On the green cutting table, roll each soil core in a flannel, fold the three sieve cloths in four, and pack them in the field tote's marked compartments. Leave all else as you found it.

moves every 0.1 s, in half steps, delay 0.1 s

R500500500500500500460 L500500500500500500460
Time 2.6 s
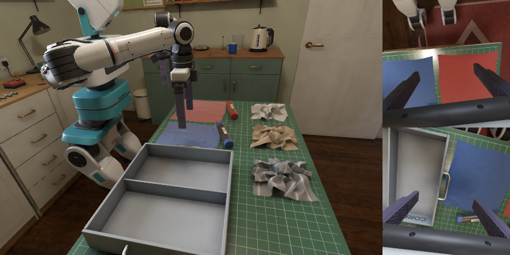C530 R491582411500600500517500599128e424526380 L469577503500600500517500599128e470524577

R504502504500504500460 L508504500500504500460
R511508509500510500460 L523508501501512499460
R518514516501518499460 L538516503501520499500
R526520522501526499460 L552522503503528497460
R530522526501530499468 L561526503503532494466
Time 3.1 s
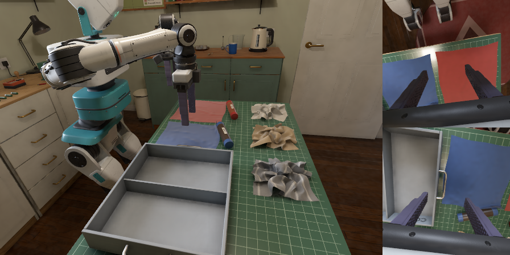C530 R494584414501600501527499596076e425526381 L475580503501600501528499596088e471526577

R530522526503530497500 L562526502503532494500
R530520526502530496500 L562526502502532496500
R530522526500530497500 L562526499502532496500
R532522528503530497500 L564526501503532494500
R530522526503530497500 L562524502503534494500
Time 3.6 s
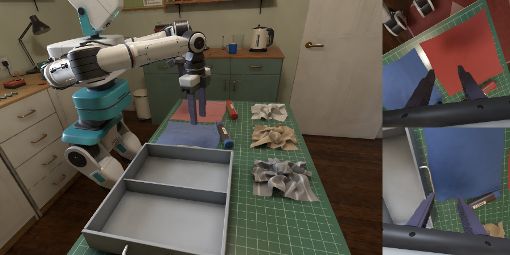C530 R502590422503600501554497584054e432528387 L493587504505600502556495582054e473532575

R530522526503530497500 L562524502502534496500e503506492
R530520526503530497500 L562526502502532496500
R530520526500530497500 L562526502503532494500
R530522526500530497500 L561526500503532494500
R530522526503530497500 L562524502503532494500
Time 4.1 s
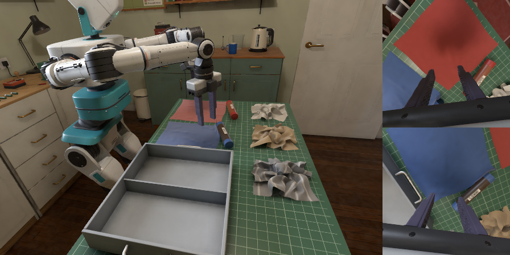C530 R511596429505600502576495565054e439530394 L510594505509600503579491560054e474535571

R532522525503530497500 L564524501503534494500
R530522526502530496500 L564526501502534496500
R530520526502530496500 L564526501502532496500
R530522524501530499500 L562524502503532494500
R532522525501530499500 L562524499503534494500
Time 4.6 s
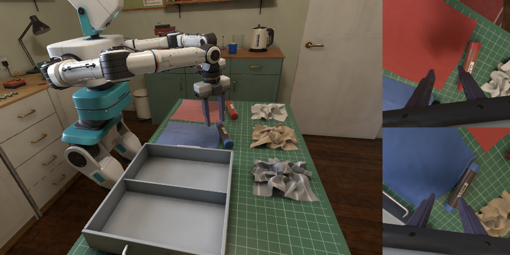C530 R519602436508600502592492539054e445533402 L528601505513599502594487532054e475539565

R530520526502530496500 L562526499503534494500
R530522526502530496500 L561526500503532494500
R526520522503526497500 L554520499502528496500
R519514518501520499500 L541516500502522496500
R512508510501512499500 L524510499500512497500
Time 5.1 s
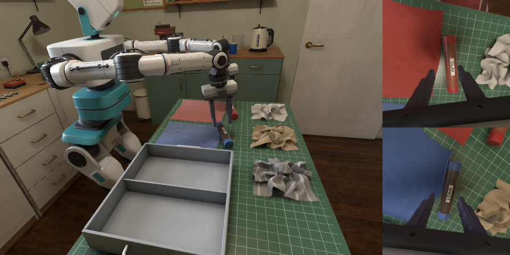C530 R527608443510600501599490513054e450537413 L543608505516599500599484503054e476544555

L510502499500504497500
R500498500499500499500
hold
hold
R501506499 L503506500
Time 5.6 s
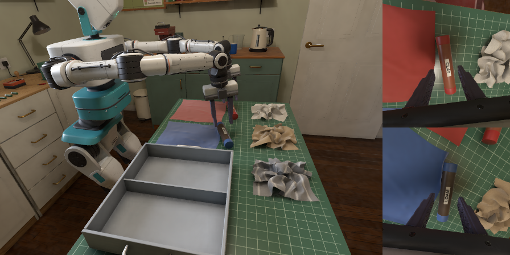C530 R528609444511599501599489510054e451538415 L545609505517598500598483500054e476544553

R501516499 L503516500
R503528497 L504528499
R506538497 L506538497
R504544499 L506544497e500516486
R504544499 L507544499e499512487
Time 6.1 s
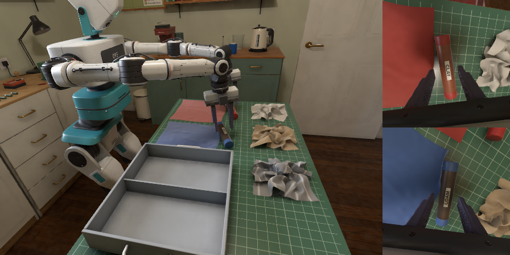C530 R529614443511599501599489510054e452541416 L546614505517598500598483500054e476547551

R503538497 L507538499e496518490
R501528499 L507528499e496516490
R501516499 L503516497
R500506500 L500506500
hold
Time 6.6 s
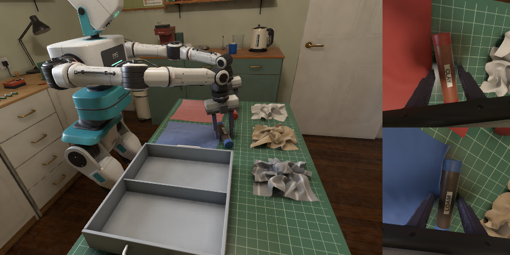C530 R529624443511599501599489510054e452546417 L548624505517598500598483500054e475551548

hold
R501500499500500500494 L500500500500500500494
hold
R499500501500500500494 L500500500500500500494
L500500500500500500494
hold
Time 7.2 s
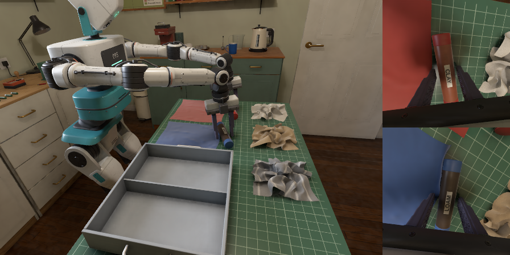C530 R529624443511599501599489510053e452546417 L548623505517598500598483500048e475551548

R500500500500500500494 L500500500500500500494
hold
R500500500500500500494 L500500500500500500494
hold
R500500500500500500494 L500500500500500500494
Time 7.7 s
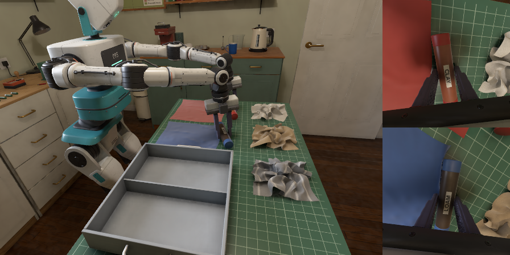C530 R529623443511599501599489510038e452546417 L548623505518598500598482500038e475551548

hold
R500500500500500500494
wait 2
R506486500 L501488499
R510472502 L501472499
R510452502 L496450501500502500500
R498442504500504500500 L484440507
R464456506500510503500e487464466 L454456516500506506500
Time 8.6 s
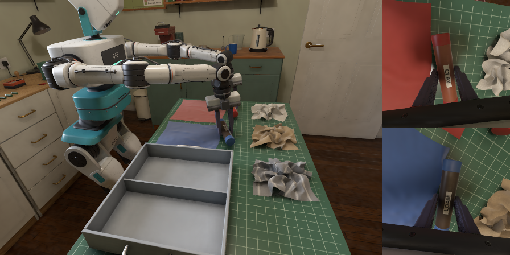C530 R531618443511599501599489510038e453544419 L548618505517599500599483499038e475548549

R428478505500516506500e474462434 L424480525501512510500
R408492504501520507500e465466425 L409492528500514511500
R401496505503520509500 L401496530500514511500
R401496508503520509500 L400498531501514513500e486496576
R401498508501520507500 L400498531502512514500e485494563
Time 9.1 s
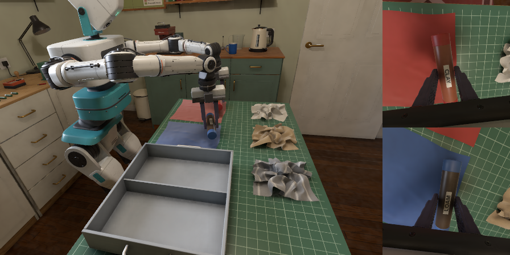C530 R512612445507600500600493495038e446535404 L528612511511599499599489489038e475545571

R399500507501520507500 L401498530501512513500e484500559
R402502507503518509500 L404502530502514511500e483502552
R423520506501514507500 L424522522501510510500e486508541
R447542505500508506500 L447542514501504507500
R473546503 L471546508
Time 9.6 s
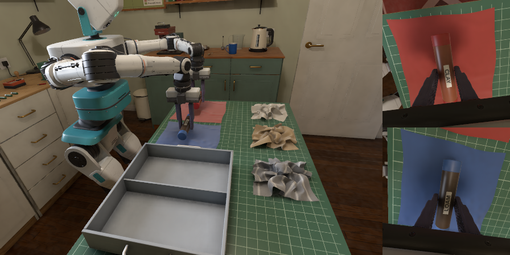C530 R487614446501600500598499478038e437531391 L503614519502600500597498478038e470546587

R489536502 L489536502
R496522501 L494522500
R499514501 L499514499
hold
hold
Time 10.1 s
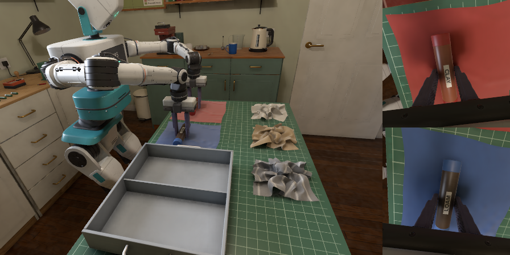C530 R483623447500600500597500477038e438535391 L499623519500600500597500478038e470550588

hold
R500500500500500500510 L500500500500502500510
hold
L500500500500500500500
hold
hold
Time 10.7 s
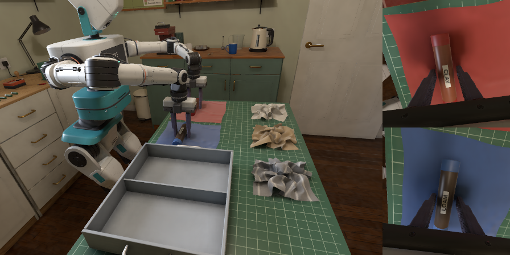C530 R483623447500600500597500477048e438535391 L499623519500600500597500477048e470550588

L499500501
hold
hold
hold
R500484500 L500484500
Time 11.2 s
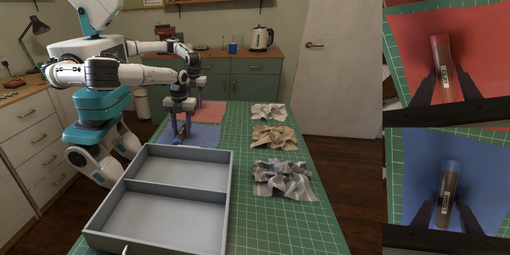C530 R483623447500600500597500477048e438535391 L499623520500600500597500477048e470550588

R500464500 L500464500
R499444501 L500444500
R497438500 L500438500
R500458500 L500458500
hold
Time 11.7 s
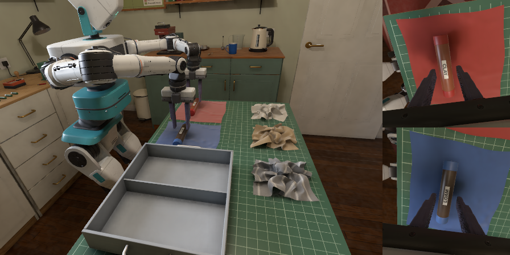C530 R483611447500600500597500477048e436531390 L499611519500600500597500477048e470546589

R500500500500500500500
hold
hold
R497502520500500500494 L495502513500500500494
R493502542 L489504527
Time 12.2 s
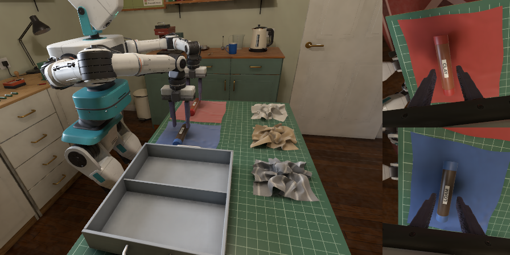C530 R483611447500600500597500477048e436530390 L499611520500600500597500477048e470545589

R487502568500500500494 L483504543500500500494e480498540
R482502583 L479506553500500500494e473498550
R480502590500500500494e534490559 L476508559500500500494e470500556
R479502591 L476508559e464502556
R480502590500500500494 L477506557500500500494
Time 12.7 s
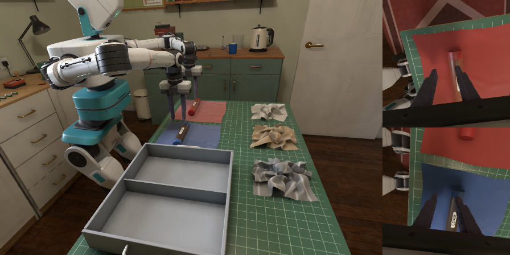C530 R479611468500600500597500477041e443529401 L494613533501600500597499477041e463545600

R480502590500500500494 L476506556501500501494
R482502591 L476506559
R482506589 L477510557
R484520573 L479520547499500501495
R488536555 L485532536
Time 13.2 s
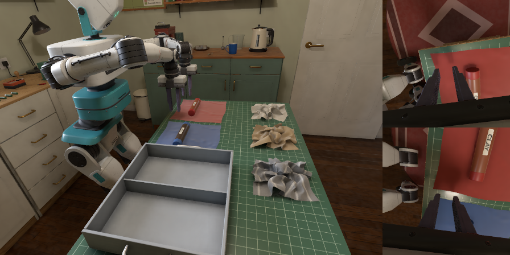C530 R473613493500600499597500477029e451528422 L487615549500600500597500477027e452546614

R493550531 L492540521
R498556510 L497544506
R500540500 L500534500
R501522499 L500520500
R500512500 L500510500
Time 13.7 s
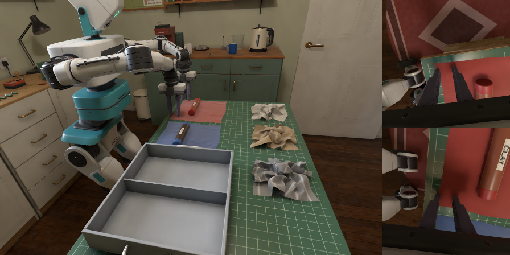C530 R472625498500600499597500477029e454535429 L485625553500600500597500477027e448550617

R501508501 L500506500
R501504501501500499497
hold
hold
R500504500500500500508
